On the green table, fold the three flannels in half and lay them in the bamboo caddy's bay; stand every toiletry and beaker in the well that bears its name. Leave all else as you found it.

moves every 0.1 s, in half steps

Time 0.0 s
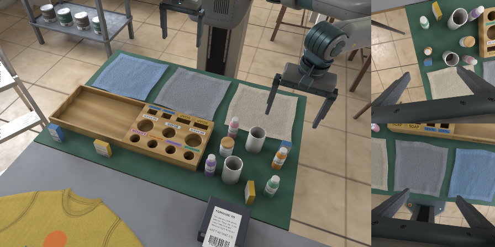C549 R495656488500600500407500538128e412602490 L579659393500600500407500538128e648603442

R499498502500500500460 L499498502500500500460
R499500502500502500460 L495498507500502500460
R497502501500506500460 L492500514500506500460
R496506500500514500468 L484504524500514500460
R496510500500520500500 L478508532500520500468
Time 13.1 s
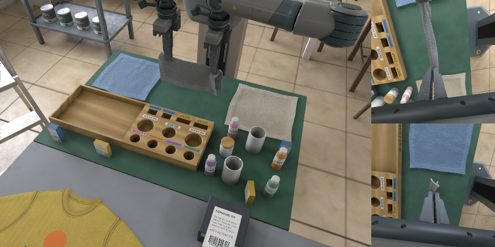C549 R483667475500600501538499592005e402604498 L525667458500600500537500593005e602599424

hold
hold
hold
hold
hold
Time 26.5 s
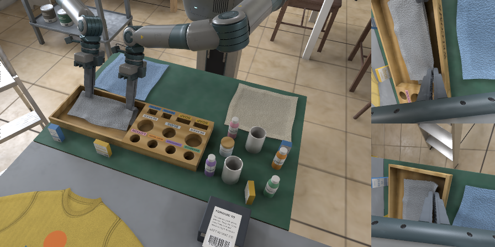C549 R405699455486591460531542585004e371630555 L447699440485591460531542585005e532613437

R499488497497502501500 L502488496497500501500
R499480493495500502500 L499480493495500502500
R498472490494500504500 L498474488492500503500
R495464487491500505500 L497466486490500504500
R494458484489500506500 L496460483490500504500
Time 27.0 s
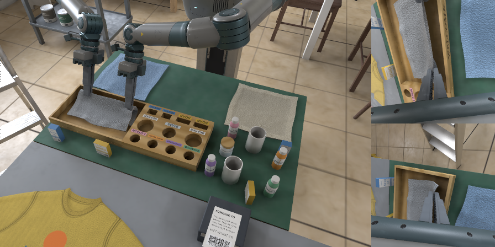C549 R404696454484589457531546583004e371628555 L446695438484589457531546583004e533611437

R495456481487500505500 L497456481488500504500
R493454480487500505500 L496454479487500505500
R492456477485500505500 L494454478485500505500
R492456477485500505500 L493456475485500505500
R493456475484500506500 L493458475485500505500
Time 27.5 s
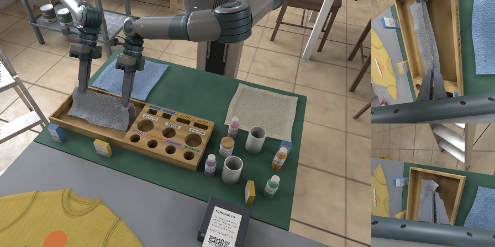C549 R402687449481584449529554579004e371626556 L444687433481584449529554579004e533605437

R491456475484500506500 L492458473484500506500e498474506
R492458473484500506500 L492458473484500506500
R490460472486500507500 L493460471484500506500
R491460470486500507500 L493460471485500505500
R491462470485500505500 L493462471485500505500
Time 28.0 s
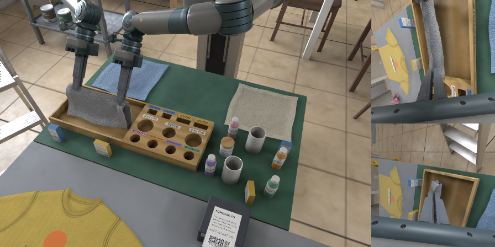C549 R400679443478577441526563573004e371625556 L442679427478577441527564572004e533600438

R489464469485502505500 L492464468485500505500
R489468469485502505500 L490468468487500505500
R488474467487500505500 L491474466487500505500
R489482465489500506500 L491480466487500505500
R489488465490500504500e502498486 L491488466490498504500
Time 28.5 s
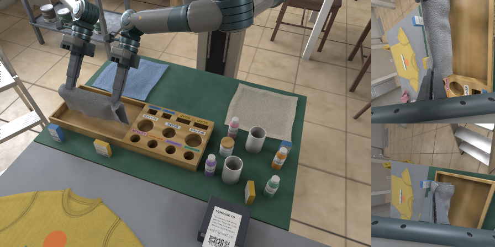C549 R397673436476571434525571566004e371625554 L440673421475571434525571566004e533598439

R490492468491500505500e502502484 L491492466490498504500e492506503
R490494468491500505500e504504484 L490496468492500503500e492506503
R491496470492500503500 L490496468492500503500
R490498472492500503500 L492500473493500501500
R493500475 L495500476495500502500
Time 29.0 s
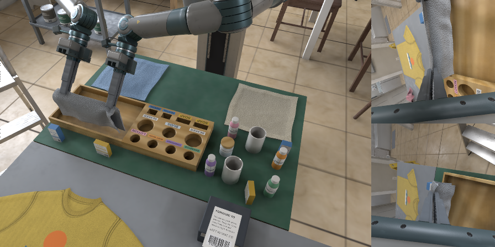C549 R395673429474566430523575562004e372626551 L437672413474566430523575562004e532599439

R495498481495500502500 L495498481495500502500
R497496486 L497498486
R499496493
hold
hold
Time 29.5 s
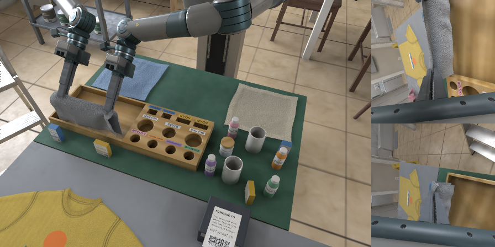C549 R394673426474565428523576561004e372627550 L436673410474565429522576561004e532600439

hold
hold
hold
hold
hold
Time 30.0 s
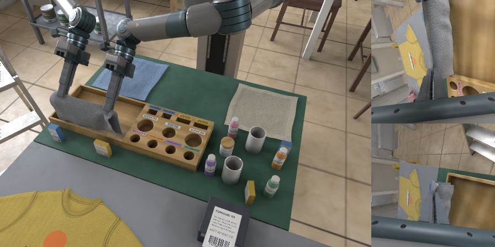C549 R394673426474565428523576561004e372627550 L436673410474565429522576561004e532600439

hold
hold
hold
hold
hold
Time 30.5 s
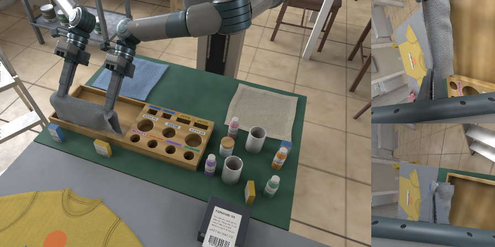C549 R394673426474565428523576561004e372627550 L436673410474565429522576561004e532600439

hold
hold
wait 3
R502500501 L502500501
R502504501 L502504501
R502510501 L502510501
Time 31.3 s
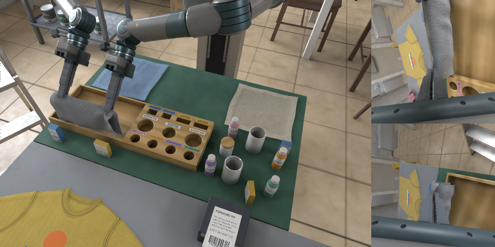C549 R394673426474565428523576561004e372627550 L436673410474565429522576561004e532600439

R501512498 L503514499
R500512496 L502514494
R499510491 L499510491
R496508488 L499506487
R495504485 L497502486
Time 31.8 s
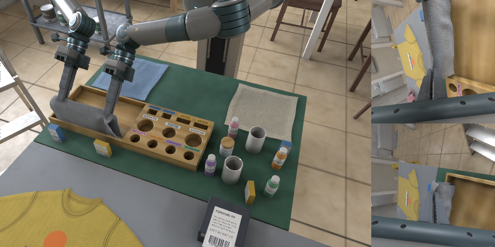C549 R393676425474565429523576561004e372628549 L435676409474565429522576561004e531603439

R497500486 L497500486
R498498488 L498500488
hold
hold
hold
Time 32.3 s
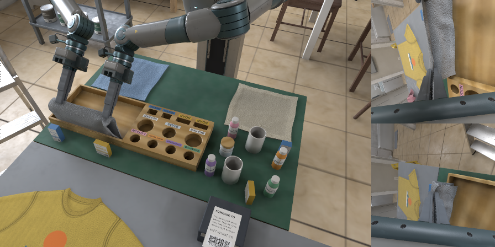C549 R392676423474565428523576561004e373629547 L435676407474565429522576561004e531603439

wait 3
R503498503 L505498504
R503500508 L506500507
R505502513 L508502512
R508504518 L508504516
R510506524 L510506522
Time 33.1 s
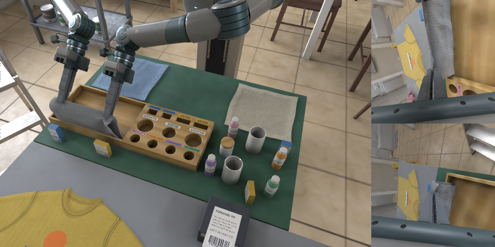C549 R393677424474565428522576561004e372629548 L435677408474565429522576561004e531604438

R511508526 L513510527e494500504
R512510529 L514512530
R512512529 L514512530
R514512530 L513510527
R514512530 L513512527
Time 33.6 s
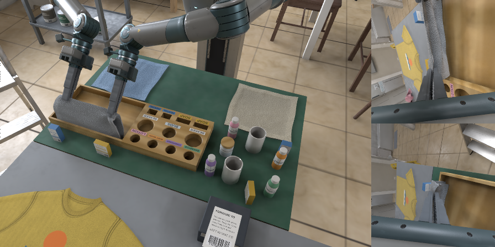C549 R395680430474565428522576561004e372631552 L437680414474565428522576561004e531604439

R512512529 L513514527
R512514529 L514514530
R513516527 L513516527
R511518526 L513518527
R511518524e500506511 L513518525
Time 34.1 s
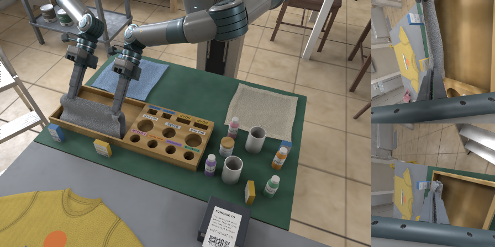C549 R397683435474565428523576561004e371632556 L439683420474565429522576561004e530606439

R511518526e499504513 L511518524
R511518526e499504513 L511518524
R511520526 L511520524
R511520524 L511520524
R510520522 L511522524
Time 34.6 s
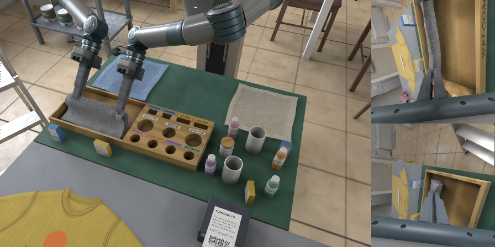C549 R399688441474565428522576561004e371633559 L441688425474565428522576561004e529608439

R510520522 L511522524
R510522524 L510522522
R510522524 L510522522
R509522521 L510522522
R509524521 L510524522
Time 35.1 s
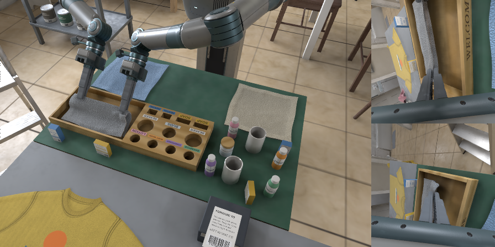C549 R400693445474565428523576561004e371636562 L443693429474565428522576561004e527612440

R509522519 L509524519e491514505
R509522519 L508522516
R506518516 L507518514
R506514511 L506514511
R505510509 L507510509
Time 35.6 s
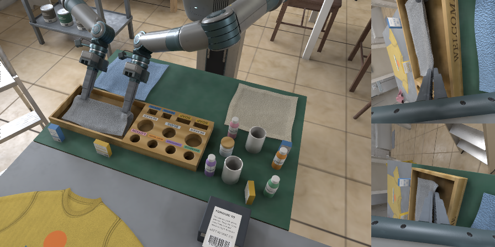C549 R402698448474565428522576561004e371638564 L444698432474565428522576561004e526614441

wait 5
L502498501
hold
L500498500
hold
hold
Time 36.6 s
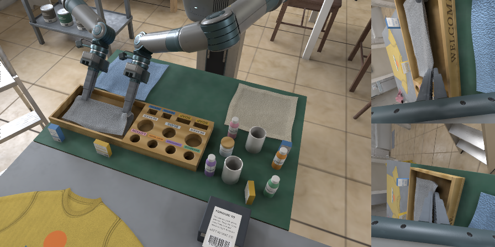C549 R402699449474565428522576561004e371638565 L444698433474565428522576561004e525615441

hold
R502496501499500502517 L504496500500500500518
R502492501 L504494502
L504492502
R503492503 L503494503
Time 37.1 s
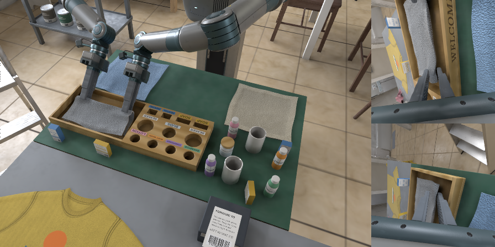C549 R402698449473564428522576561021e371638565 L444698433474565428522576561022e526615441

hold
L502494501
R505494504 L503492503
R505490509 L505490509
R507486514 L507486514
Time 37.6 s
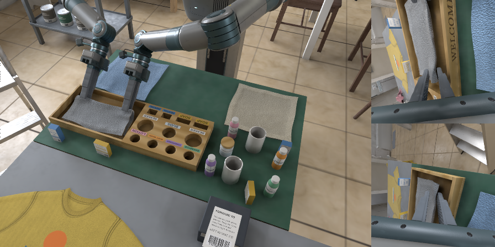C549 R402697450473564428522577561021e371638565 L445697434474565428523576561022e526614441

R508482518 L508482518
R509480521 L509478521
R510478522 L510476522
R512474522503500497500 L511474524503500499500
R511470524508500497500 L511472524507500499500
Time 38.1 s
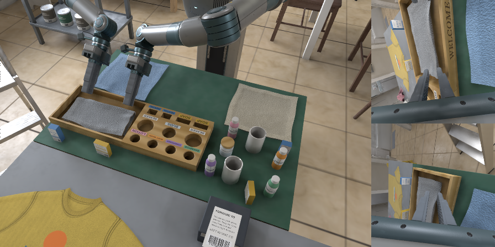C549 R404693454474565429523576561021e370636568 L446693438474565429523576561022e526612441

R511464526513500495500 L513466527512500496500
R513460527518500494500 L513462527518500494500e513466495
R514458528520500493500 L513458527521500491500
R514460528523500492500 L513458527521500491500
R511464524520500493500 L511464524518500492500
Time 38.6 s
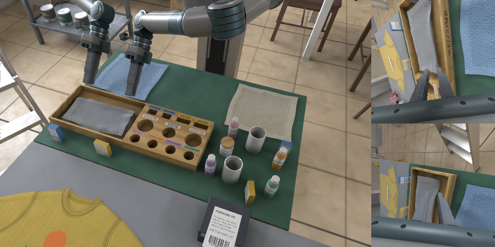C549 R406685460477575438526566570021e370630568 L448685444477575438526566570022e529605440

R511470520516500494500 L510472522515500495500
L507482514
R506490507 L506490507505500498500
hold
hold
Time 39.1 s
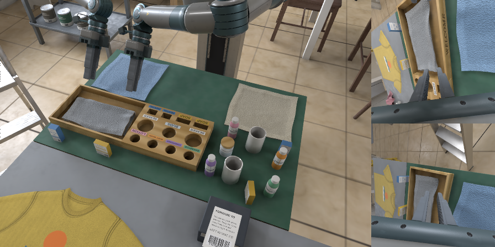C549 R407682462479579442527562574021e369627567 L449682446479579442528561574022e530603439

L502498501
hold
R504500506503500499534 L502498505502500501534
R507500514507500499500 L505500513505500498500
R508502527512500496500e500488500 L510504528510500496500
R513504540518500494500e498484504 L513506540518500494500
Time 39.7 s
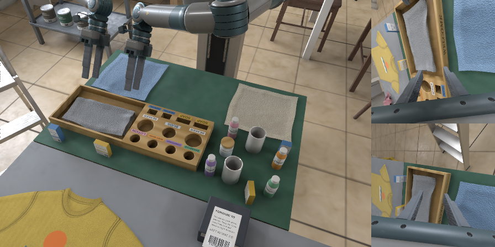C549 R408683464480582446528558576055e369626567 L450683448480581445528558576056e530603439

R516508554523500492500 L518508555523500492500
R522510568528500490500 L520510567528500490500
R524510577533502488500 L522512577533500488500
R524510584536502487500 L524512582536500487500
R525510584536502487500 L524512584536500487500
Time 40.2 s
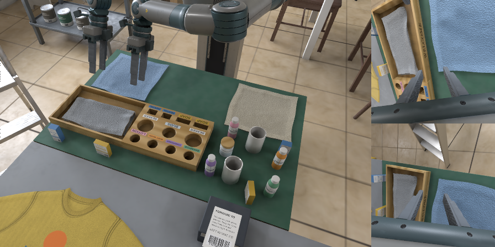C549 R412685479487592464533538587055e369623569 L454685463487592464532538587056e531606438

R525510584536500487500 L525512584536502487500e499524497
R526512583536500487500 L524514584536502487500
R525516580536500487500 L523516579534500486500
R522524572531500487500 L522522572531500487500
R519530562528500490500 L519528562528500490500
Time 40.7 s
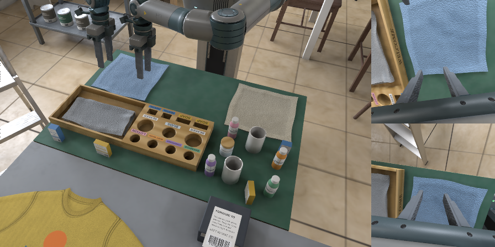C549 R416689495496599488535513593055e369622571 L458689479496599488535513593056e530612438

R516534550523500492500 L516534550523500492500
R514538538518500494500 L512538538518500494500
R510540528513500495500e501508498 L510542528512500496500
R508540523510500496500 L509542521508500497500
R506536516 L508538516505500498500
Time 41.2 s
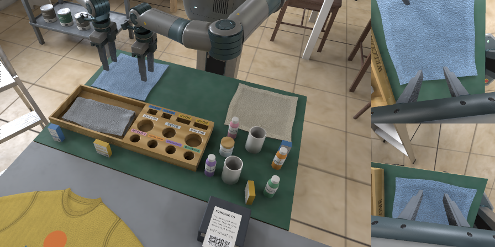C549 R418698502500600499535501594055e369624571 L460698486500600499535502594056e529621438

R506532511 L506532511
R504526506 L504526506503500499500
R503522503 L503522503
R502518501 L502518501
R502516501 L502516501
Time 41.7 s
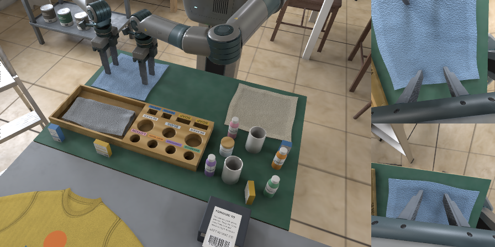C549 R418703503500600500535500593055e369626571 L460703487500600500535500594056e529625439

R502512501 L503514499
R502510501 L502510501
L502506501
hold
R502504501
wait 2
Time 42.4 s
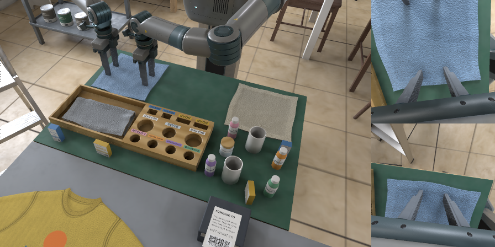C549 R418704503500600500535500593055e369627571 L460705487500600500535500594056e529626439

R502504501500500500497 L502504501500500500497
hold
L502504501500500500497
R502504501500500500497
L502504501500500500497
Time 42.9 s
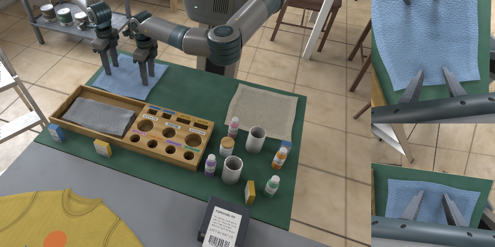C549 R418705503500600500535500593051e369627571 L460705487500600500535500594050e529626439

R502504501500500500497
L502504501500500500497
R502504501500500500497
L502504501502500501497
R502504501502500501497
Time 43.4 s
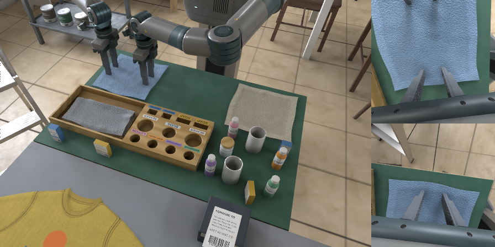C549 R418705503500600500536500593045e369627571 L460705487500600500535500594046e529626439

L504504502500500500497
R502504501500500500497
L504504502500500500497
R503504503500500500497
L503504499500500500497
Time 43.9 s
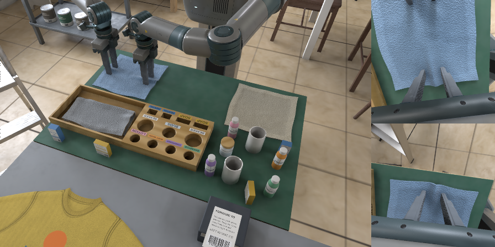C549 R418705503500600500536500593041e369627571 L460705487500600500535500594039e529626439

R504504502500500500497
L503504499500500500497
R504504502500500500497
L504504502500500500497
R502504501500500500497
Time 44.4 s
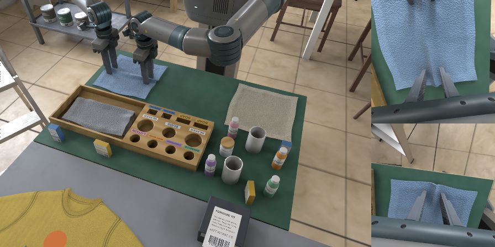C549 R418705503500600500536500593034e369627571 L460705487500600500535500594035e529626439

L504504502500500500497
R501504503500500500497
L502504501500500500497
R501504503502500501497
L502504501501500498497
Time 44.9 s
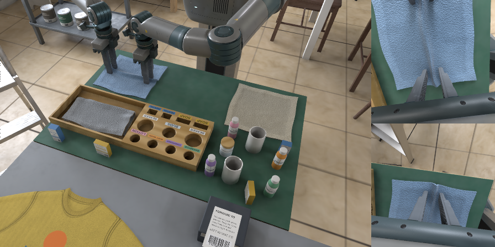C549 R418704503500600500536500593030e369627571 L460705487500600500535500594028e529626439

R502504501500500500497
L503504499500500500497
R504504502500500500497
L504504502500500500497
R503504503500500500497
